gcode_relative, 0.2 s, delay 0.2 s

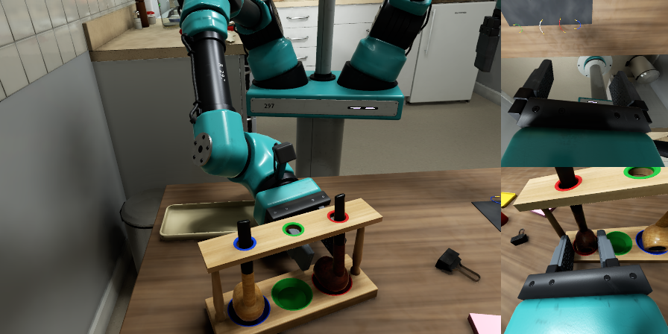R 872 0 848, 78 57 -26, 60 -80 1, 40. L 641 282 1039, 0 0 -100, 0 -100 0, 94. Camera 1247 -14 1181, -86 -17 -49, -17 98 -4

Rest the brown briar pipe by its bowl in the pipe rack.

T1 G91 G1 X-26.7 Y-17.3 Z19.1 A0.0 B0.0 C0.0 S70.2
